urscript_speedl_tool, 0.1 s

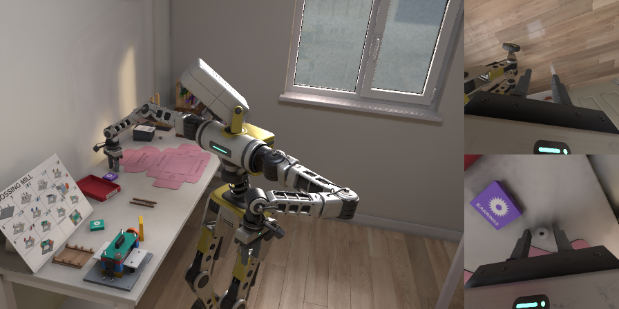R -562 1056 1909, 0 100 0, -73 0 69, 44. L 108 843 998, -1 100 1, -70 0 -72, 40. Base. Camera 1072, 3 44 90, 100 -6 0

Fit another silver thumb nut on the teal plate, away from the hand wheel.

speedl(in_tool([0.000, 0.000, 0.000, 0.00, 0.00, 0.00]), a=5) # right
rq_move(154) # right
speedl(in_tool([0.000, 0.000, 0.000, 0.00, 0.00, 0.00]), a=5) # left
rq_move(162) # left
set_base([0.000, 0.000, 0.00])
